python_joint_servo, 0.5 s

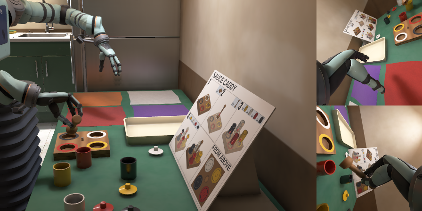R joints -11 70 -24 141 -7 -55 61, 374 -300 160, 61 -28 -74, 74 52 41, 9, tips 13 23 105, 18 43 106, 4 45 105. L joints 59 72 -61 122 84 -57 36, 439 172 201, 0 0 -100, -70 72 0, 81, tips 13 10 103, 18 -89 104, 3 -89 105. Torso joints 310. Base. Camera 531 -1219 483, 8 95 -29, 100 -8 1
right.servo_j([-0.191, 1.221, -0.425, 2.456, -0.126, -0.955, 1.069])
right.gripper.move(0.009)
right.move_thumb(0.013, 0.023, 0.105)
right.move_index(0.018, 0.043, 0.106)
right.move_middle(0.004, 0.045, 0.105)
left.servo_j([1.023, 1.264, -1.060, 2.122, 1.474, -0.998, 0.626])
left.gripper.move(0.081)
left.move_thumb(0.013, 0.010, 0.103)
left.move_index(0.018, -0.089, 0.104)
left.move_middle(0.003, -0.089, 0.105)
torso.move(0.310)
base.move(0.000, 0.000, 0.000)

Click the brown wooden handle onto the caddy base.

right.servo_j([-0.155, 1.177, -0.545, 2.425, -0.433, -0.845, 0.985])
right.gripper.move(0.000)
right.move_thumb(0.016, 0.039, 0.100)
right.move_index(0.017, 0.035, 0.102)
right.move_middle(0.004, 0.043, 0.104)
left.servo_j([1.021, 1.263, -1.060, 2.121, 1.473, -0.997, 0.626])
